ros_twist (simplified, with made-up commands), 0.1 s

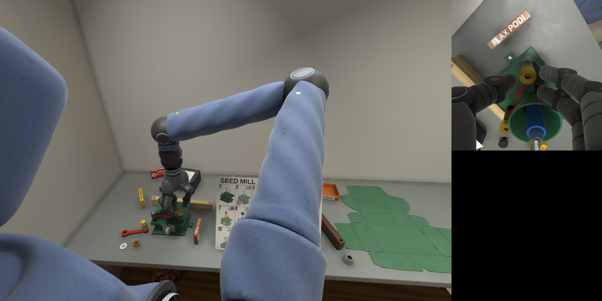R 595 71 153, 1 1 -100, -80 59 -1, 29, tips 0 -25 175, 15 26 177, -15 26 177. Base. Camera 10 -239 798, 84 16 -51, 19 -98 -1

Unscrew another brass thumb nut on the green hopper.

twist: {linear: {x: 0.002, y: -0.005, z: -0.075}, angular: {x: 0.00, y: 0.00, z: 0.00}}
gripper: {position: 0.016}
thumb: {thumb_x: 0.000, thumb_y: 0.107, thumb_z: -0.039}
index: {index_x: 0.000, index_y: -0.093, index_z: -0.032}
middle: {middle_x: 0.000, middle_y: -0.093, middle_z: -0.032}
cmd_vel: {linear: {x: 0.000, y: 0.000}, angular: {z: 0.00}}
